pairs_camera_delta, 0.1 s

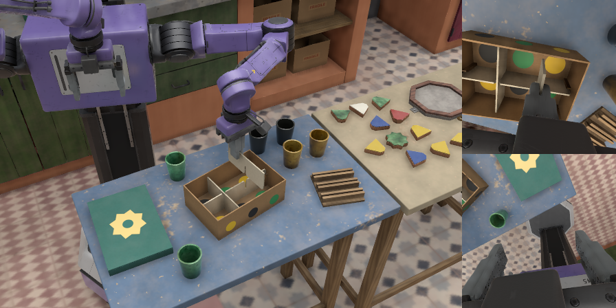R -309 -147 1136, 1 73 68, -99 11 -10, 94. L 15 -5 1278, 2 73 68, 79 -43 44, 2. Base. Camera 1010, -1 -73 -68

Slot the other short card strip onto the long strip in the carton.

L: position x=+0 y=+6 z=+6 grip=-1 | base forward=+0 left=+0 turn_left=+0.0
